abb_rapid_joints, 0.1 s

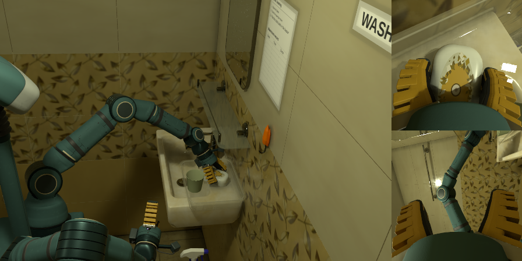R joints 30 30 23 138 90 71 -82, 425 -41 181, 25 94 21, 6 20 -98, 75. L joints 18 46 -1 76 30 34 97, 720 311 31, 51 -39 -77, -61 -79 0, 66. Torso joints 14. Camera 352 -1001 1092, 17 83 -53, 99 -16 5
T_ROB_R: MoveAbsJ [29.9,29.7,22.6,138.4,90.3,71.0,-81.6], vmax, fine, tool0;
T_ROB_R: g_MoveTo 75.4;
T_ROB_L: MoveAbsJ [18.0,45.9,-1.4,76.0,30.1,34.1,96.6], vmax, fine, tool0;
T_ROB_L: g_MoveTo 65.6;
Set_torso [14.1];

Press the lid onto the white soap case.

T_ROB_R: MoveAbsJ [29.9,29.8,22.6,138.3,90.3,71.0,-81.5], vmax, fine, tool0;
T_ROB_R: g_MoveTo 74.5;
T_ROB_L: MoveAbsJ [18.4,46.5,-1.1,76.0,30.3,33.7,96.0], vmax, fine, tool0;
T_ROB_L: g_MoveTo 31.3;
